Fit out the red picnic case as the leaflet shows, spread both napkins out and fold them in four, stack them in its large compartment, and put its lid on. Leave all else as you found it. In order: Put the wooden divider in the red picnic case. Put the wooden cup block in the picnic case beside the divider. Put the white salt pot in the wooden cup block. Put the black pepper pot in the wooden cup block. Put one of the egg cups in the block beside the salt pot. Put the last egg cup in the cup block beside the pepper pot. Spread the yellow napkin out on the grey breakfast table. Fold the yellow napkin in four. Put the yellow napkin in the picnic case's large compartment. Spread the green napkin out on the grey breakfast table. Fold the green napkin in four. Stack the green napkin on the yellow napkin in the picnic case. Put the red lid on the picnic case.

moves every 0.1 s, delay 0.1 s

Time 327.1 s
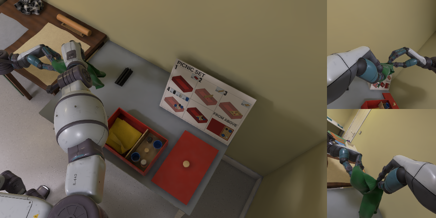C563 R415720408498587549474452584000t523551651i533569655m505566653e453668250 L388729411584522450446531422000t516448652i529439654m506436656e215734430

R502513496509504500500e499532486 L497490504513498508500e501452523
R501512496508504500500e498529488 L498490504512499508500e502456519
R501510497508503500500e497527489 L498489503512499507500e503458516
R500512497507503500500e497529490 L498492503511499507500
R501512498507503500500e497529491 L498492503511498507500
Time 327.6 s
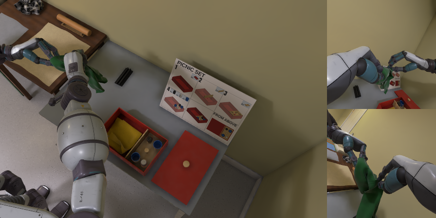C563 R416726406501579561480440577000t523551651i533569655m505566653e452682244 L387725412581543460443540428000t516448652i529440654m506436656e216713439

R501510498507503500500e496527491 L499490503512498508500
R501510498508503500500e495526491 L499490503513498508500
R500509498507503500500 L499490503513499507500
R499510497506503500500m501493496 L498493502511499507500
R499507499505502500500 L499495502507499505500
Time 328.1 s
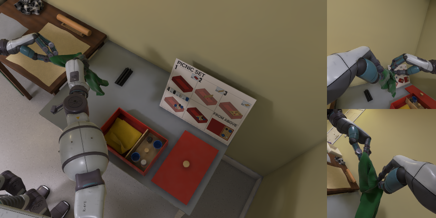C563 R416731405504572570484432571000t522551651i533569655m505566653e450694240 L386722415576559474440547435000t516448652i529440654m506436656e219696444

hold
L500500500
hold
hold
R500500499
